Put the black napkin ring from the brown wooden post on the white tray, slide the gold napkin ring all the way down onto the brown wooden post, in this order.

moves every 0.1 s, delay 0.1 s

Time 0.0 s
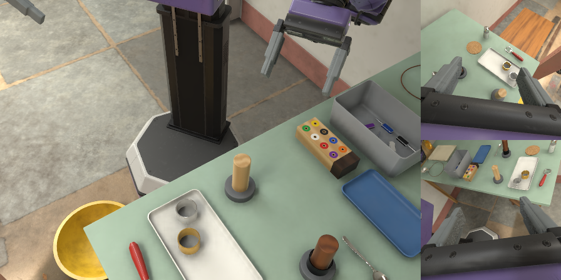C550 R423616437575557468454512412094e338595526 L530620385465560428411504546094e587641476

hold
L502505496501498500500
L505514491503496500500
L510528482507492499500
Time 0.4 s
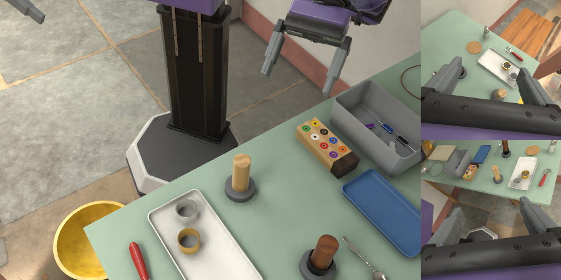C550 R423616437575557468454512412094e338595526 L530620385466560428411504546094e587641476

L515540474510488499500
L518549468512485499500
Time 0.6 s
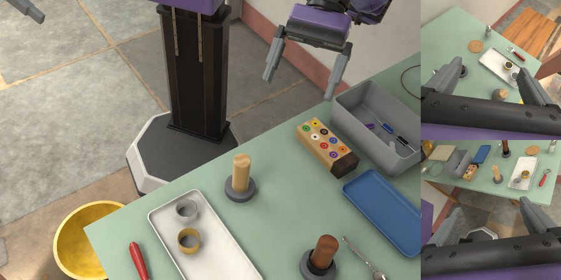C550 R423616437575557468454512412094e338595526 L531623383468562429410503543094e587641476

L520555465513483499500
L521558464514482499500
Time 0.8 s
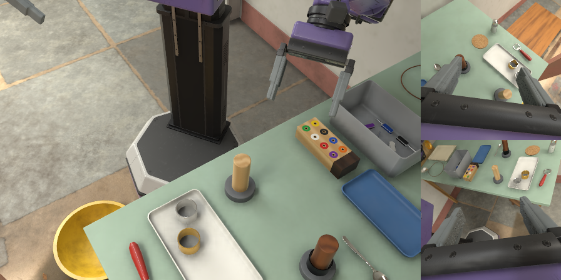C550 R423616437575558468454512412094e338595526 L534630378473567430407501537094e587639475

L522559463514481499500
L522558464514481499500
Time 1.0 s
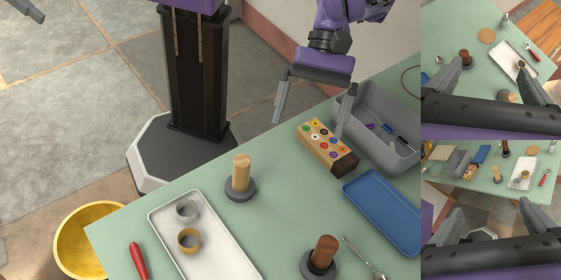C550 R423616437575558468454512412094e338595526 L537639373479572433404499528094e588637473

L522557465514480499500
L521553467515480499500
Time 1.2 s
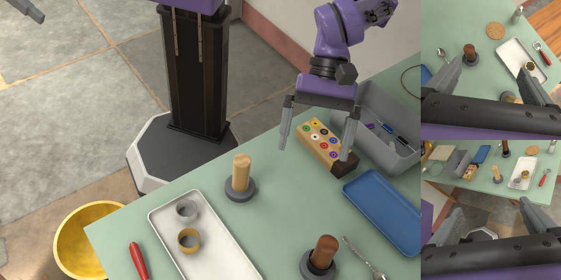C550 R423616437575558468454512412094e338595526 L540648367486577437402497519094e588633470

L520550469515480498500
L518544472515480498500
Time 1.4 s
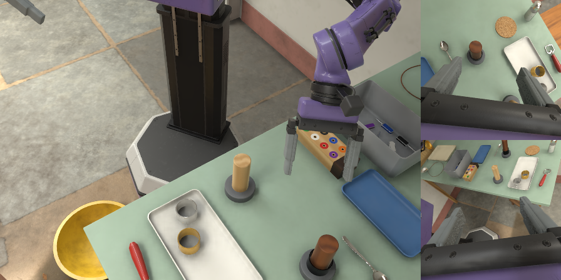C550 R423616437575558468454512412094e338595526 L543657362492582443400496508094e587628466

L517538475514481498500
L514529480512483499500
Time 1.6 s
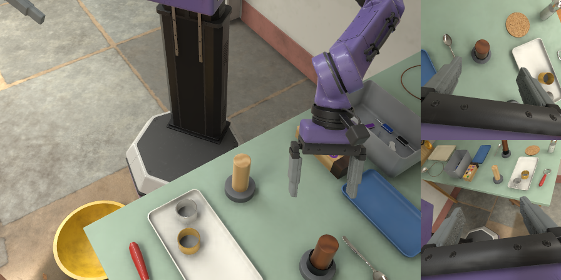C550 R423616437575558468454512412094e338595526 L546664357499586449400497498094e585621460

L511521485510485499500
L507513490507490499500
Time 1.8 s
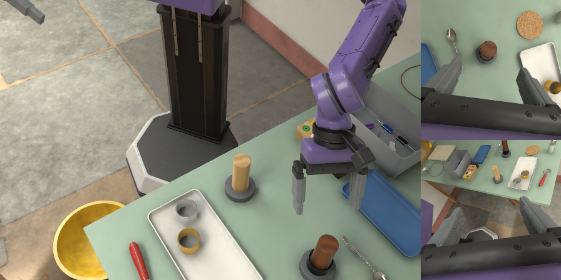C550 R423616437575558468454512412094e338595526 L548669354504590456401498488094e582614454

hold
L501502497502497500500
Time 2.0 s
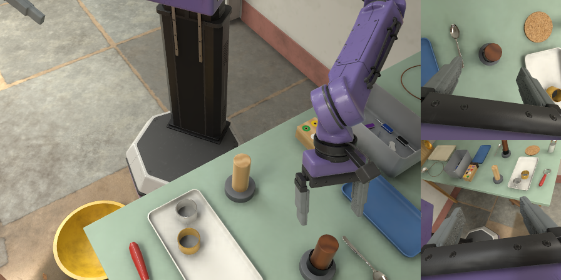C550 R423616437575558468454512412094e338595526 L550672352507592461402500481094e579609450

hold
L500500500
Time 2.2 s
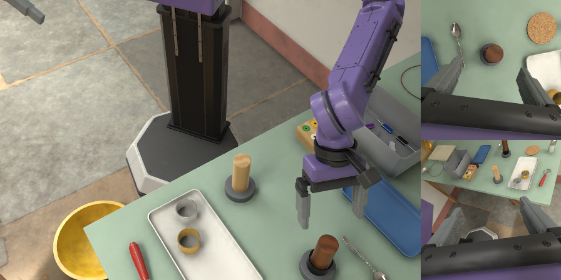C550 R423616437575558468454512412094e338595526 L550673351508592462402500479094e578608449

hold
L500500500500500500493
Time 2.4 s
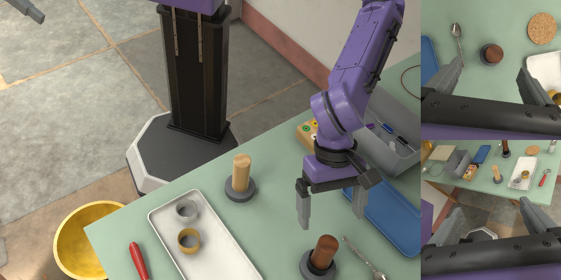C550 R423616437575558468454512412094e338595526 L550673351508592462402500479094e578608448

L500506499
L499514496500501500487
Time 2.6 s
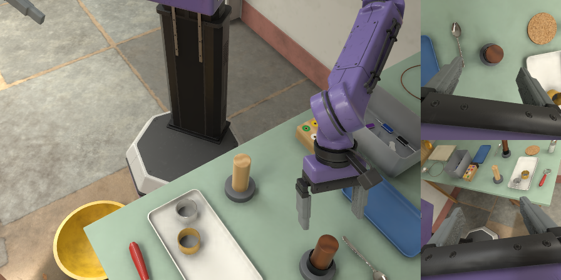C550 R423616437575558468454512412094e338595526 L550673351508592462402500478087e578608448

L499528492
L499540487499501500492
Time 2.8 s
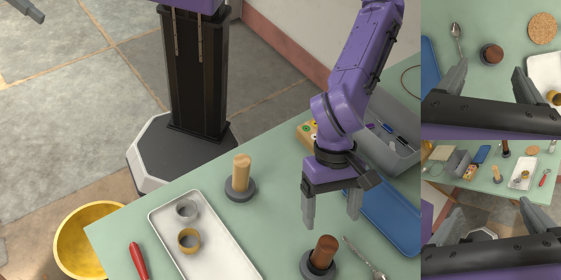C550 R423616437575557468454512412094e338595526 L550674351508592462402500479074e577608448

L499549485
L499554485
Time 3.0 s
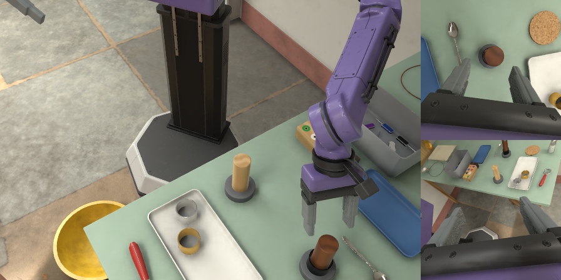C550 R423616437575558468454512412094e338595526 L550679349508592462402500479066e576608446

L500551488
L500546492500500500500
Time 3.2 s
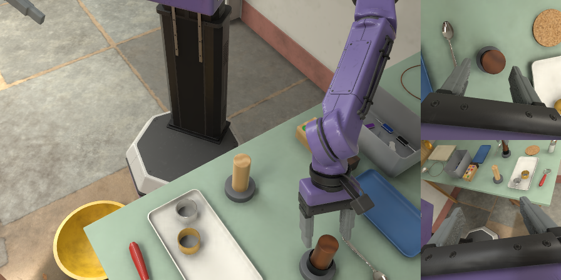C550 R423616437575558468454512412094e338595526 L550687347508592462402500479066e573608442

L501536495
L500527497
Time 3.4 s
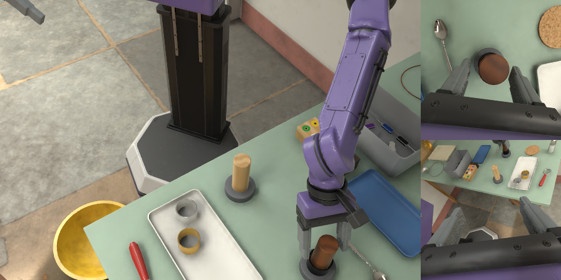C550 R423616437575558468454512412094e338595526 L550695345508592462402500479066e569609439

L500518499
L500511500
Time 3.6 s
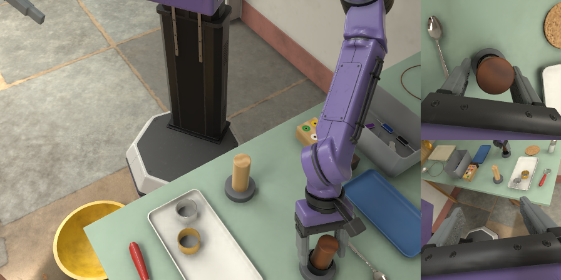C550 R423616437575558468454512412094e338595526 L550700345508592462402500479066e568611437

L500506500
hold
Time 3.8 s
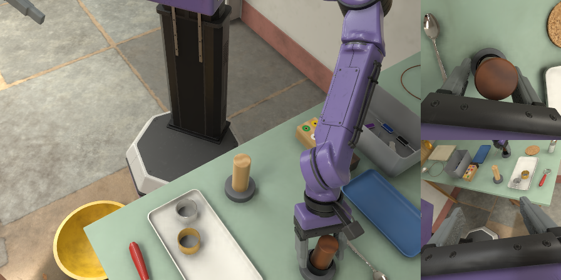C550 R423616437575558468454512412094e338595526 L550702345508592462402500479066e567611436

hold
L500500500500500500473
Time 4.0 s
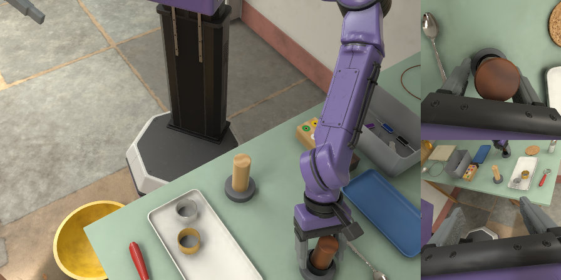C550 R423616437575558468454512412094e338595526 L550703345508592462402500479066e567612436

hold
hold
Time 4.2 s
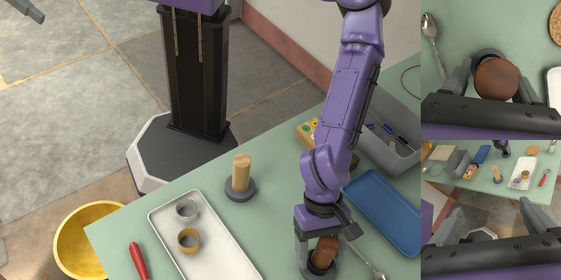C550 R423616437575557468454512412094e338595526 L550703345508592462402500479051e567612436

hold
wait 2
L500489500
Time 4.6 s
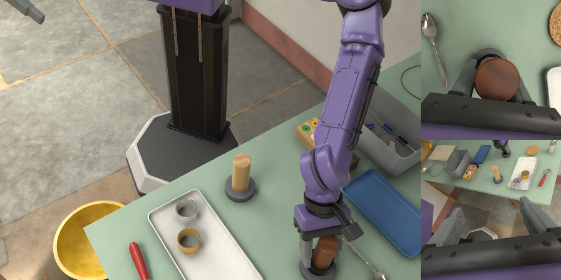C550 R423616437575558468454512412094e338595526 L550703345508592462402500479047e567612436

L500477500
L500465500
